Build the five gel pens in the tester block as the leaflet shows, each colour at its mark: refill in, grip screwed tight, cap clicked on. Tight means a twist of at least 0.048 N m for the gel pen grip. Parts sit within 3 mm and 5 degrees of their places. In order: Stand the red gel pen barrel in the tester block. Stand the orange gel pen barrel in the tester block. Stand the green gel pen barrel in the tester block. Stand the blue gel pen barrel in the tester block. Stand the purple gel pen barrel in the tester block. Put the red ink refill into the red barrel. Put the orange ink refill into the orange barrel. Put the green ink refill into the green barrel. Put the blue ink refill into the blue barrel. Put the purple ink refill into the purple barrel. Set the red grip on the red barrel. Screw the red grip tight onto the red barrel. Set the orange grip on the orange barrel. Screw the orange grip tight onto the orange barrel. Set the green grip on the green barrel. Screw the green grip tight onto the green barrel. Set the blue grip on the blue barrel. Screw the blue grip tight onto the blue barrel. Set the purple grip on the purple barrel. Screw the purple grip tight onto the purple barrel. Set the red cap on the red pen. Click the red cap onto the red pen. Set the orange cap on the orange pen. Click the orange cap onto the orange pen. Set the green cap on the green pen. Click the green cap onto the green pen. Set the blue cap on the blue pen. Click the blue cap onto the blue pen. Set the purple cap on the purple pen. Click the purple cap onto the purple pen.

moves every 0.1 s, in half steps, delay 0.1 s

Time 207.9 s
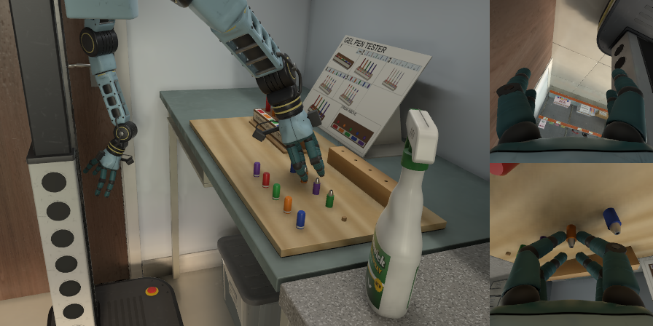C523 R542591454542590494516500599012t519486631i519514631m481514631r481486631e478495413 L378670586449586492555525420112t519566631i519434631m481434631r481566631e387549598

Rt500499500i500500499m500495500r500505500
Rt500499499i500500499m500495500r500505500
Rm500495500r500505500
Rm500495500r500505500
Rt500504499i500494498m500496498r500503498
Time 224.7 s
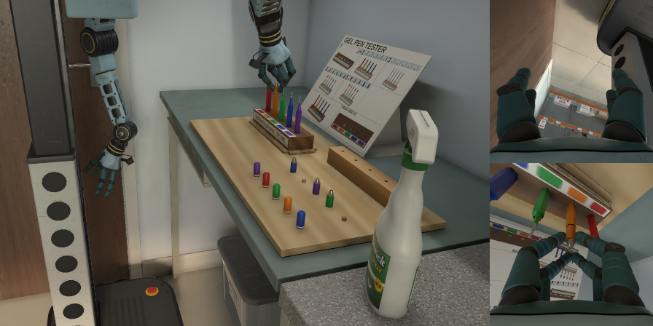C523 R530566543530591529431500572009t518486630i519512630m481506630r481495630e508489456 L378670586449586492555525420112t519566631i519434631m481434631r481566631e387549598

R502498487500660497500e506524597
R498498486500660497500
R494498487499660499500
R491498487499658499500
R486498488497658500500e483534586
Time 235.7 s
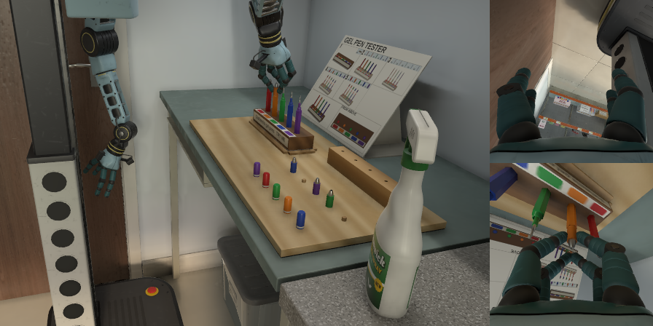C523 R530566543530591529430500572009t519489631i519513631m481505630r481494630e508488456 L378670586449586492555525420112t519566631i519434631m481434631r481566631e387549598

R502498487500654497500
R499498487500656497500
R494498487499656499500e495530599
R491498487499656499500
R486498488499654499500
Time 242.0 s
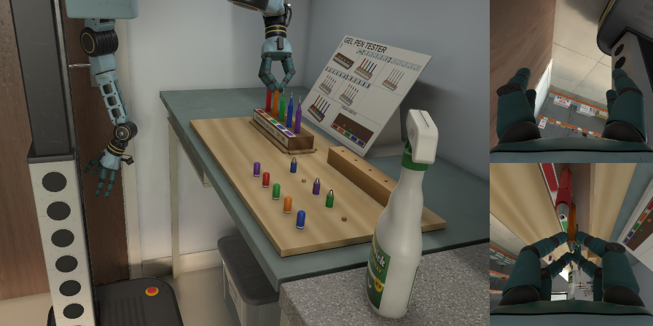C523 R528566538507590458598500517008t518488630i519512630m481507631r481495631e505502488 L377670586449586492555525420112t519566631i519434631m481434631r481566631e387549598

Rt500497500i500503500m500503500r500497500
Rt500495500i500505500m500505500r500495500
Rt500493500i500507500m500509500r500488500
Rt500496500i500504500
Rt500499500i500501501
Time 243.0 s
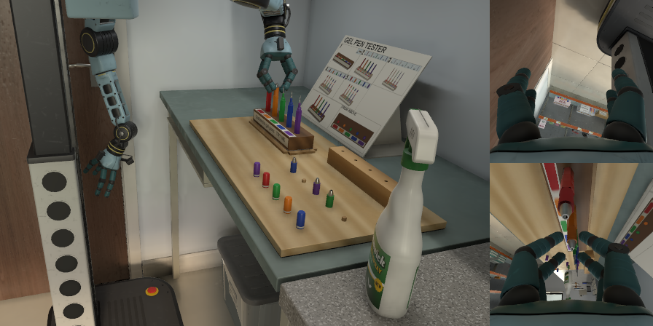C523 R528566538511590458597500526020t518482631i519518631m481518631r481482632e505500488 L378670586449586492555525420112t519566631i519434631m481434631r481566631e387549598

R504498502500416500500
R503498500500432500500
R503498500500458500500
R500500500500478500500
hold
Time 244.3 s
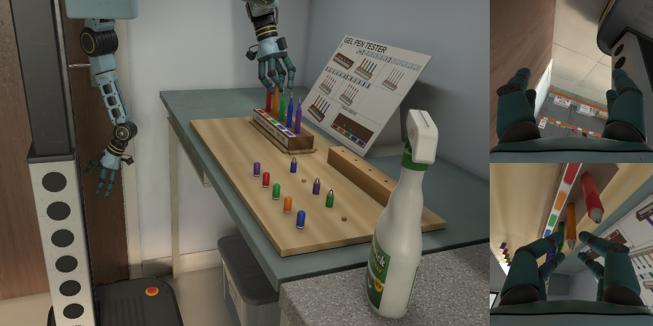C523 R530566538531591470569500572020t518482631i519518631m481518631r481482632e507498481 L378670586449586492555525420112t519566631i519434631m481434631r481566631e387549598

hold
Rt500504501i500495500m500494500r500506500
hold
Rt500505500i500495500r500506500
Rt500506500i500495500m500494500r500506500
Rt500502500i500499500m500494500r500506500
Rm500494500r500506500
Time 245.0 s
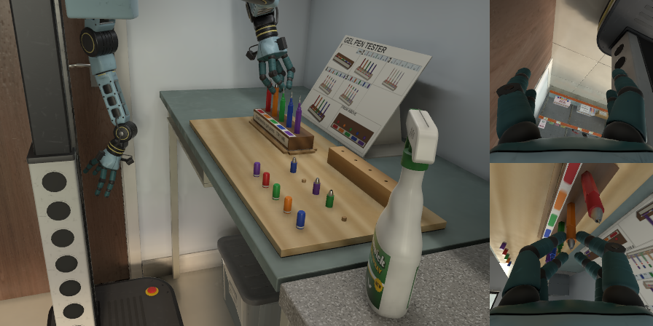C523 R530566538531591470569500572011t518486632i519514632m481512631r481488632e507498481 L378670586449586492555525420112t519566631i519434631m481434631r481566631e387549598

Rt500503499i500497499
Rt500509497i500488496m500492496r500508496
Rt500514494i500480491m500485491r500516491
Rt500517492i500475487m500480487r500521487
R499500499500504500500
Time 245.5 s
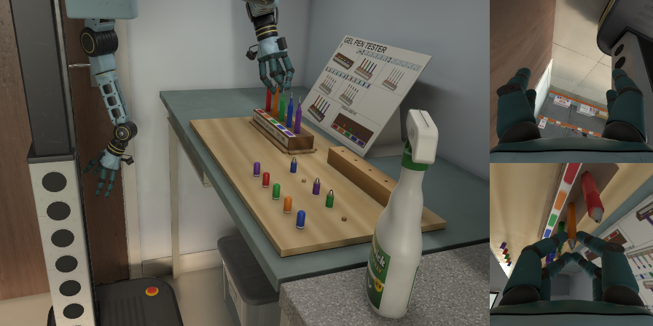C523 R530566538531591470569500572008t518489631i519513632m481505630r481495631e507498481 L378670586449586492555525420112t519566631i519434631m481434631r481566631e387549598

R497498497500526500500i500475487m500481489e498498515
R494498497500552500500
R493498495500572500500
R490500495500580500500
R492498494500574500500
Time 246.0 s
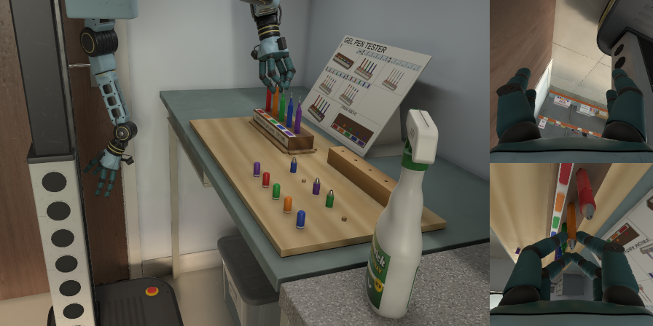C523 R530566538523591464584500554008t518489631i519513631m481505630r481495630e507499484 L378670586449586492555525420112t519566631i519434631m481434631r481566631e387549598

R493498495500562500500
R494498497500540500500
R496498498501522499500
hold
hold
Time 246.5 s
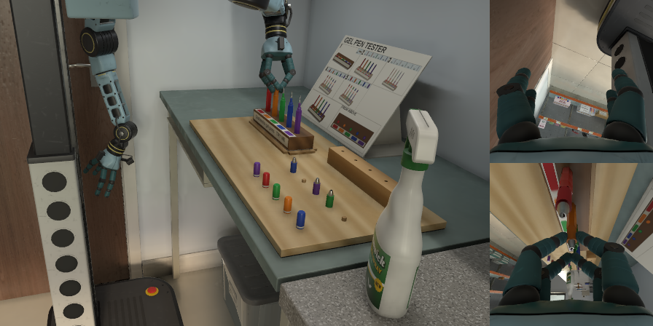C523 R528566537507591458598500518007t517489631i519513631m481505630r481495630e505501488 L378670586449586492555525420112t519566631i519434631m481434631r481566631e387549598

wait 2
Rt501508497i500487495m500490495r500510495
Rt501500500i500501500m500501500r500501500
Rt500498500i500502500m500502500r500498500
Rt500496500i500504500m500504500r500496500
Rt500493499i500507500m500509500r500489500
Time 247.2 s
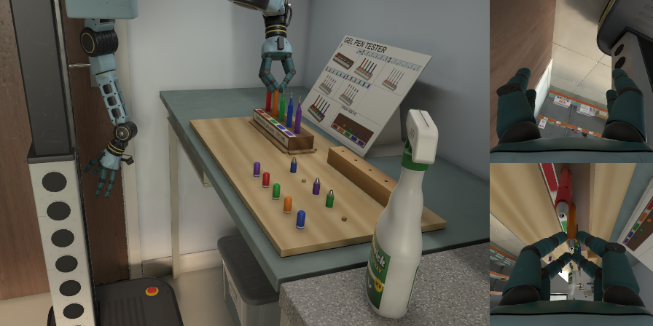C523 R528566538507591459599500517012t518486632i519515631m481508630r481493631e505501488 L377670586449586492555525420112t519566631i519434631m481434631r481566631e387549598

Ri500507499m500509500
Rt501497500i500502500m500508501
Rt501500500r500496500
Ri500498500
hold
Rm500501500r500499500
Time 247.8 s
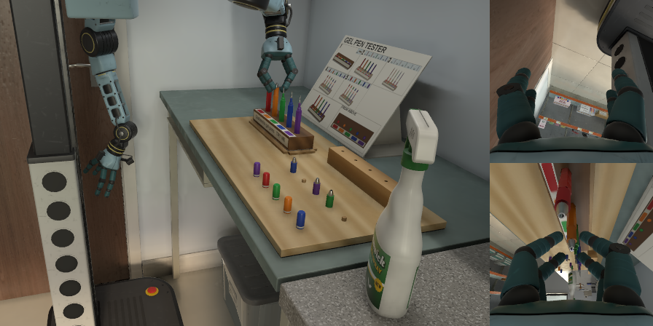C523 R528566538507591459599500517022t519481631i519519631m481518631r481482631e505501488 L378670586449586492555525420112t519566631i519434631m481434631r481566631e387549598

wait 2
R499474496t500499500i500501500m500502500r500498500
R499450490500498500500e510470491
R506434459501488501500e521446451
R515436419504474502500e525442405
R524452371506462503500e519452357
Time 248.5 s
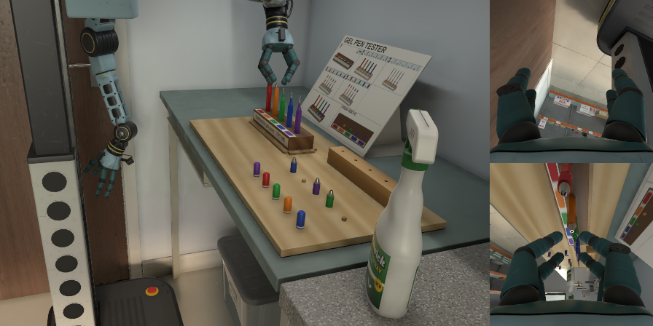C523 R529559535509591459598500521023t519480631i519520631m481520631r481480631e507497485 L378670586449586492555525420112t519566631i519434631m481434631r481566631e387549598

R528470337507454505500e503460327
R530490319505450506500
R532500315504448504500
R531510316503448503500
R531516316501448501500
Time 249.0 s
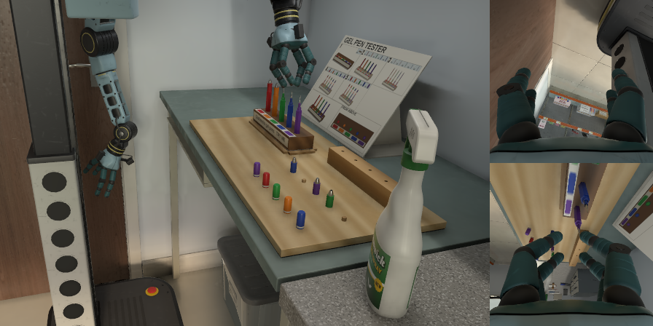C523 R536555502519593469586500552023t519480631i519520631m481520631r481480631e507489451 L378670586449586492555525420112t519566631i519434631m481434631r481566631e387549598

R529524317500448500500
R529528317500448500500
R530534319500448497500
R530540322499446496500
R529550323497446494500
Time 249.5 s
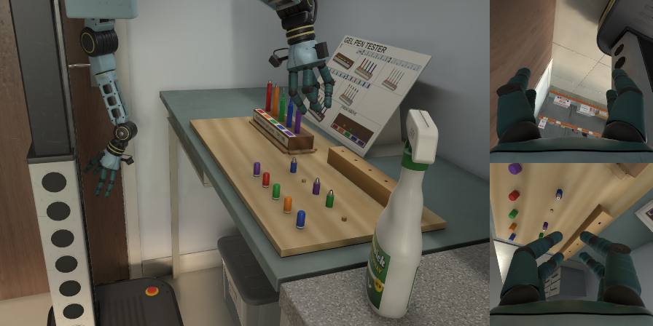C523 R543560466529594479561499579023t519480631i519520631m481520631r481480631e487488420 L378670586449586492555525420112t519566631i519434631m481434631r481566631e387549598

R530558327496448493500
R528574337495448491500
R524586354495450491500
R517590393495460491500
R510582434496472493500
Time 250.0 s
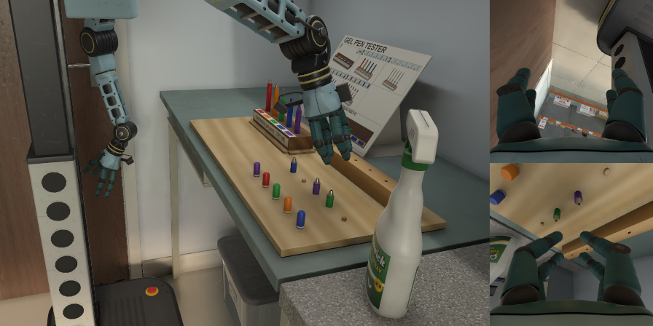C523 R550575433538592490529499596023t519480631i519520631m481520631r481480631e470488408 L378670586449586492555525420112t519566631i519434631m481434631r481566631e387549598

R503556470496484496500
hold
R497510500
hold
hold
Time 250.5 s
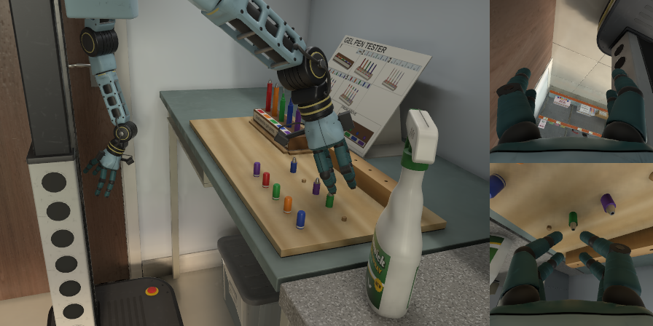C523 R551584427541591492519500598023t519480631i519520631m481520631r481480631e470489409 L378670586449586492555525420112t519566631i519434631m481434631r481566631e387549598

hold
hold
hold
R500498506
R498498507
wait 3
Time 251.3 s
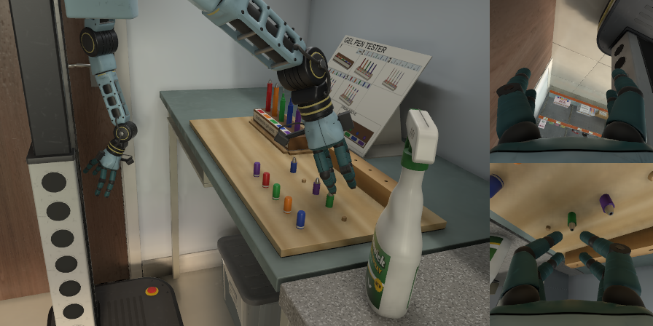C523 R551584428541591492519500598023t519480631i519520631m481520631r481480631e471489409 L378670586449586492555525420112t519566631i519434631m481434631r481566631e387549598

R497514503
R498530504
R498540504
R497540503
R499526501
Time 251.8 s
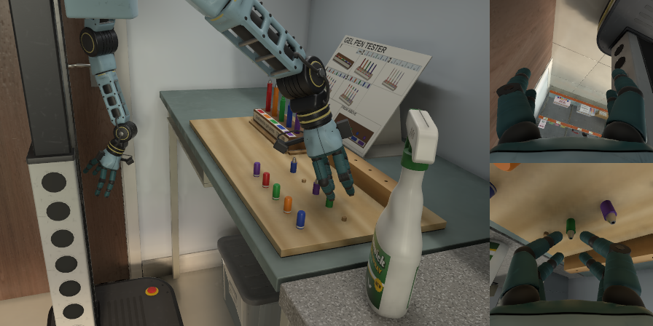C523 R551589428541591492520500598023t519480631i519520631m481520631r481480631e473491410 L378670586449586492555525420112t519566631i519434631m481434631r481566631e387549598

hold
hold
Rt500505500i500495500m500495500r500505500
hold
Rt500505500i500495500m500495500
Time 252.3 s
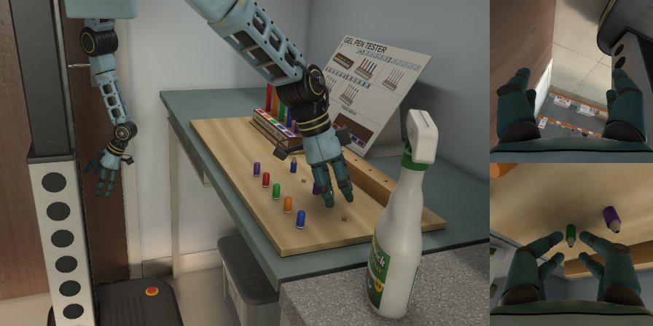C523 R551591428541591492520500598019t519483631i519518631m481518631r481482631e474492411 L378670586449586492555525420112t519566631i519434631m481434631r481566631e387549598

Rt500505500i500495500m500495500r500505500
Rt500505500i500495500m500495500r500504500
Rt500503500i500497500m500495500r500504500
Rt500500499i500500499m500495500r500505500
Ri500500499m500495500
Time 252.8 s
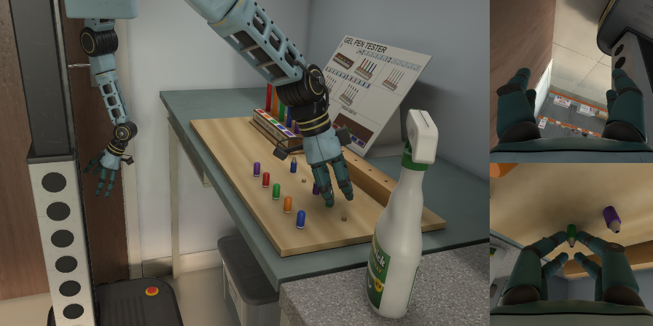C523 R551591428541591492519500598011t519487632i519514632m481511631r481488631e474492411 L378670586449586492555525420112t519566631i519434631m481434631r481566631e387549598

Rm500495500r500505500
Rm500495500r500505500
Rr500505500
Rt500502499i500495498m500496498r500503498
Rt500505498i500490496m500491495r500508495
Rt500508497i500486495m500487493r500512494
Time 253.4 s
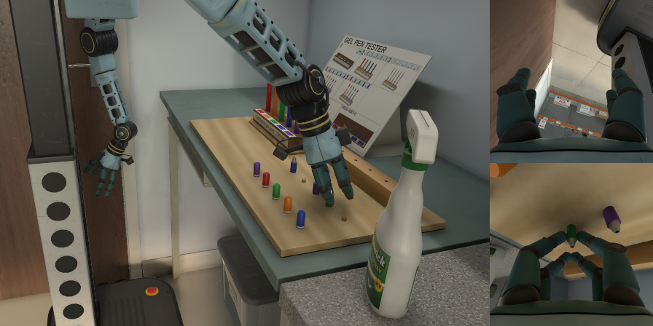C523 R551591428541591492519500598011t519487630i519514631m481506631r481493631e474492411 L378670586449586492555525420112t519566631i519434631m481434631r481566631e387549598

Ri500488495r500511494
Ri500489496m500489494
hold
hold
R497488503
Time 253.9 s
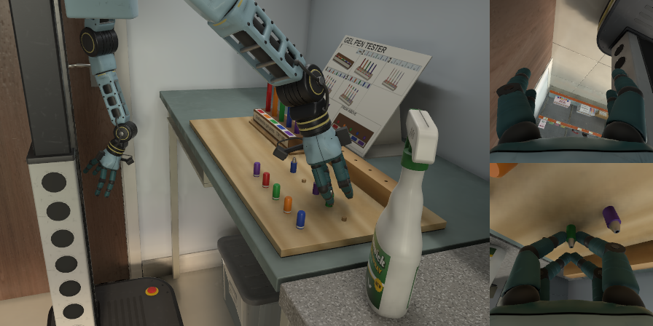C523 R551591428541591492519500598009t519487630i519513630m481505630r481493630e474492411 L378670586449586492555525420112t519566631i519434631m481434631r481566631e387549598

R493474507500496500500
R472456531500482503500
R449440565498466507500
R439430609498450510500
R443426643499440511500
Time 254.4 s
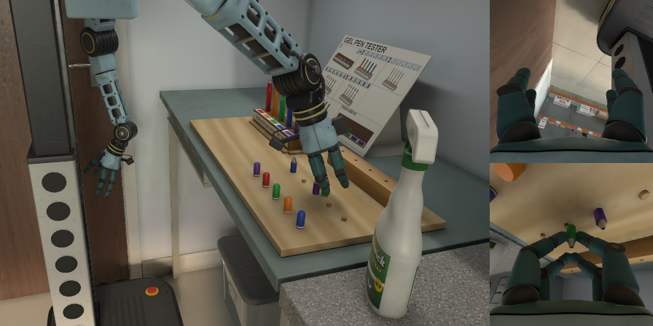C523 R548586432541591495512501599009t519488630i519513631m481505630r481493630e470489409 L378670586449586492555525420112t519566631i519434631m481434631r481566631e387549598

R455426668499434511500
R463428679500430508500
R471432685501428507500
R475434687503428506500e568504536
R478436687503428503500e582500549 Le500500500
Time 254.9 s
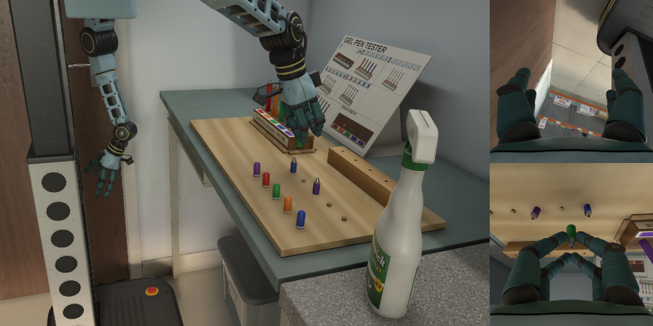C523 R538570468533594512463501593009t519488630i519513631m481505630r481493630e474489411 L378670586449586492555525420112t519566631i519434631m481434631r481566631e387549598

R481436687504430502500e590494561
R483438687506430497500
R485442689507430496500
R486446688509430495500
R488454681509434492500
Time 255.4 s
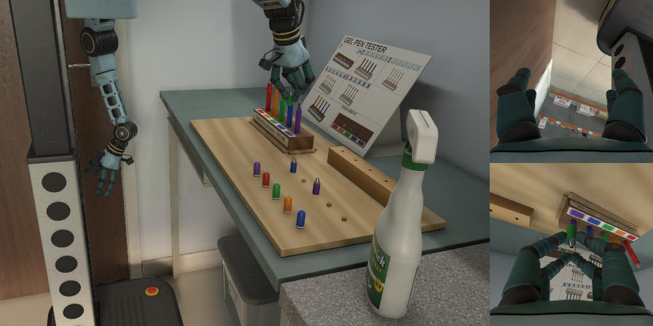C523 R535559503524593527427499568009t519488630i519513631m481505630r481493630e489488422 L378670586449586492555525420112t519566631i519434631m481434631r481566631e387549598

R491474651509446492500
R491494613509460492500e544506573
R492504566507476496500e526502547
Re512500522
hold
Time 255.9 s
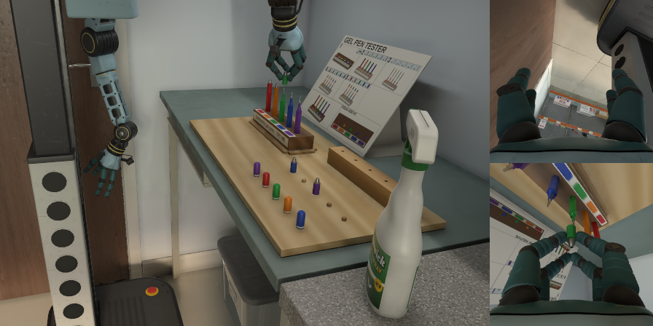C523 R533555531516591538408500538009t519488630i519513631m481505630r481493630e502489439 L378670586449586492555525420112t519566631i519434631m481434631r481566631e387549598

R499500501501498499500
hold
hold
hold
hold
hold
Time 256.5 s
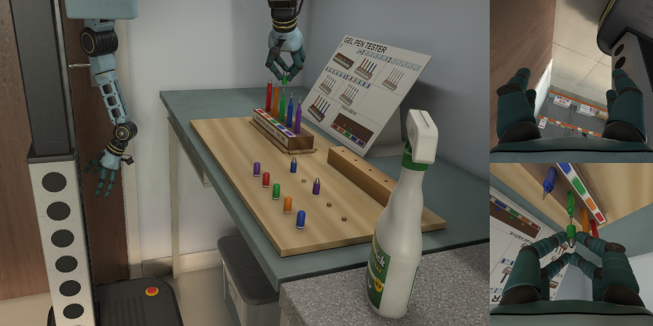C523 R533555533515591539407500536009t519488630i519513631m481505630r481493630e502489440 L378670586449586492555525420112t519566631i519434631m481434631r481566631e387549598

R497498497
hold
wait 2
R499512499503500500500
R499524496506500500500
R499538496
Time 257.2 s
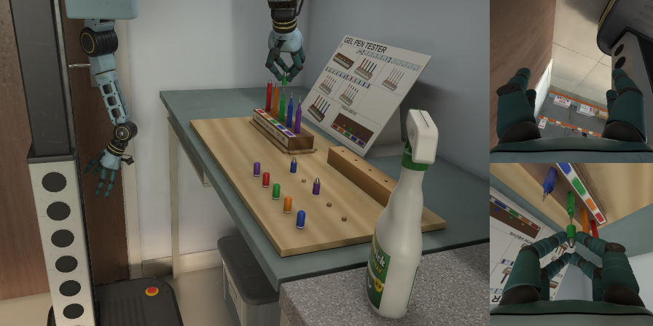C523 R533556532515590540407500536009t519488630i519513631m481505630r481493630e502490439 L378670586449586492555525420112t519566631i519434631m481434631r481566631e387549598

R499544499504500502500
R497544500
R497536500
hold
R497510500
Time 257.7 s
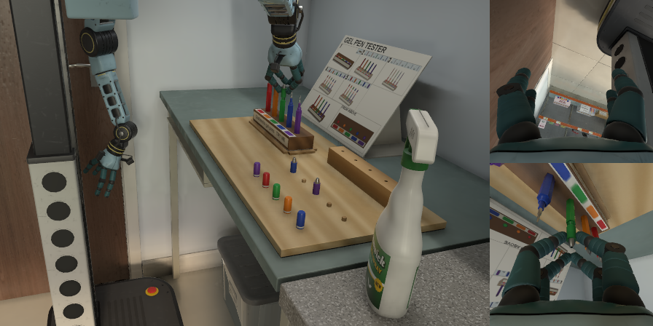C523 R533564532514590542407498536009t519488630i519513631m481505630r481493630e502493440 L378670586449586492555525420112t519566631i519434631m481434631r481566631e387549598

hold
hold
hold
R500500497497528500500
R503500497494558500500
R503500494494598500500
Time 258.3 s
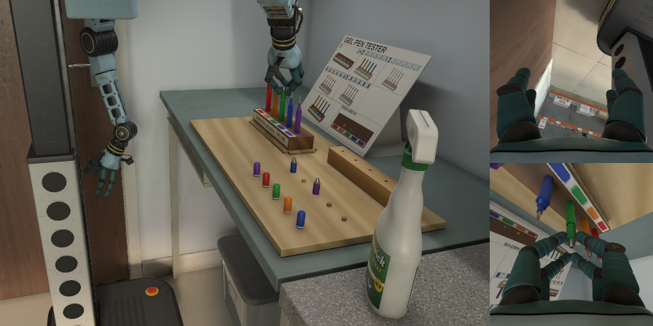C523 R533565532516590541408498539009t519488630i519513631m481505630r481493630e502493440 L378670586449586492555525420112t519566631i519434631m481434631r481566631e387549598

R505500493496626498500
R506500489499646499500e521522562
R505500488500656497500e523526579
R504500486500660497500e522528593
R499500487500660497500e518532600
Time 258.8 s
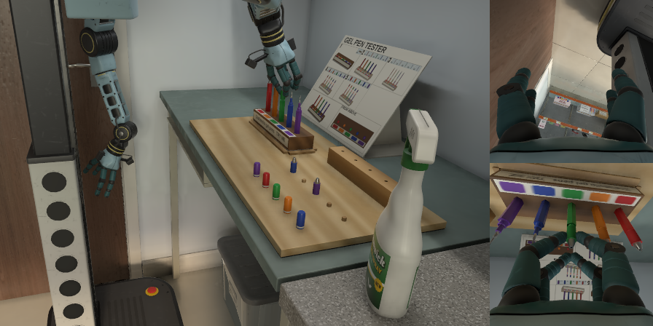C523 R535565530539591514467500594009t519488630i519513631m481505630r481493630e505496449 L378670586449586492555525420112t519566631i519434631m481434631r481566631e387549598

R495500486499660499500e510534601
R491498487499660499500e504534596
R486500488499660499500e497536592
R483500491497658500500e496522582
R481500493497658500500e499500574
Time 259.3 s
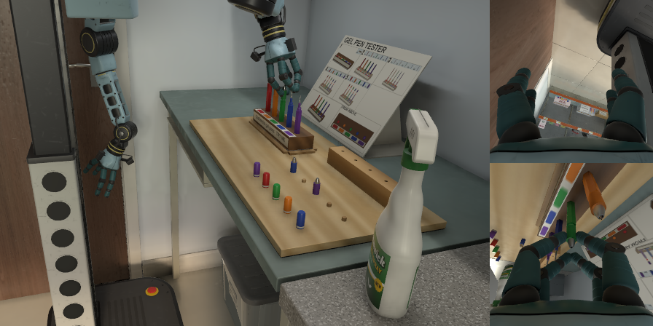C523 R534565526526591468579500562009t519488630i519513631m481505630r481493630e506504471 L378670586449586492555525420112t519566631i519434631m481434631r481566631e387549598

R482500495497658500500e501480558
R483498499499658499500e501484543
R483498502499658499500e499498525
R486500505500656500500e497514506
R487500506500656500500e497520481
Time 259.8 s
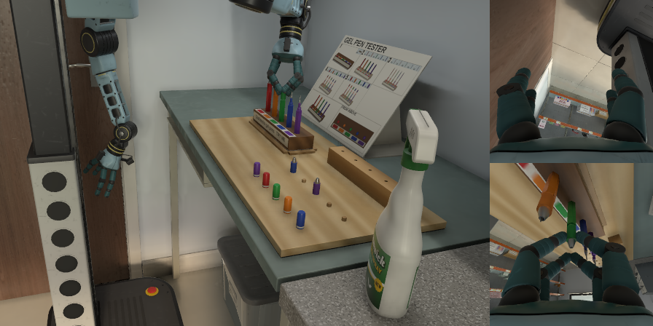C523 R530565526486591460594500467009t519488630i519513631m481505630r481493630e506502479 L378670586449586492555525420112t519566631i519434631m481434631r481566631e387549598

R490500509500658500500e498524462
R492500510500654500500e497522440
R497500508499630501500
R497500506500596503500t500505498i500491497m500492496r500508496
R499498501501538501500t500502499i500497499m500497499r500503499
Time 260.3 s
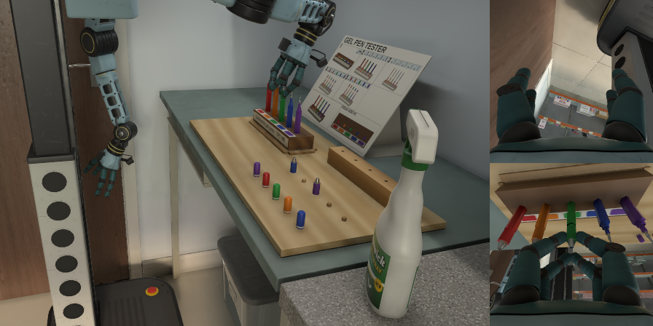C523 R528565529459591493517500401009t519488630i519513631m481505630r481493630e506506471 L378670586449586492555525420112t519566631i519434631m481434631r481566631e387549598

R499500496500480500500t500499500i500501500m500501500r500499500
R502500493500424500500t500497500i500503500m500503500r500497500
R503500492500388500500t500496500i500505500m500505500r500495500
R505498493500368500500t500496500
R506496495500360500500t500499500i500502500m500509500r500493500e502476552
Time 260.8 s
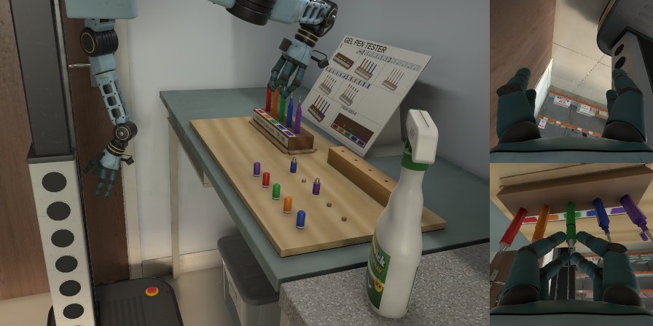C523 R528565528459590488530500405015t519484630i519516631m481508631r481490630e506506474 L378670586449586492555525420112t519566631i519434631m481434631r481566631e387549598

R507496493499356499500m500508500e504474534
R507496493499354499500t500500501r500495500e505474514
R507498493499354499500r500497501e507476496
R507500496500356500500e509474483
R507500499499356501500
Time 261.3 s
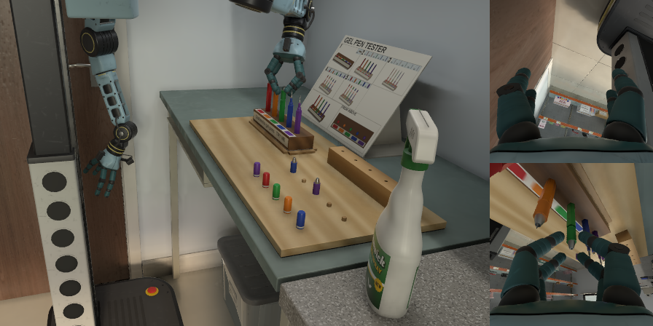C523 R531565526489591459597500474019t519483631i519518631m481517631r481483630e507501479 L377670586449586492555525420112t519566631i519434631m481434631r481566631e387549598

R507500499499356501500m500501500
R504498502499356501500
R504498504500356500500
R503498506500358500500e502468425
R503498506500358500500
